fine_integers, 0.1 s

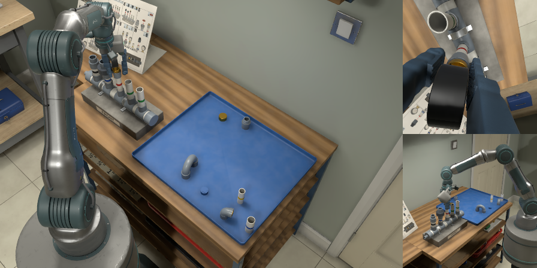R 488 346 218, 0 0 -100, -76 65 0, 37. Base. Camera -138 -607 1209, 48 40 -78, 65 -76 1
48825,34639,21784,-13132,28529,-37,3690,0,0,0

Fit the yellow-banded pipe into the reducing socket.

48768,34615,21783,-13675,28282,-36,3690,-1,2,3
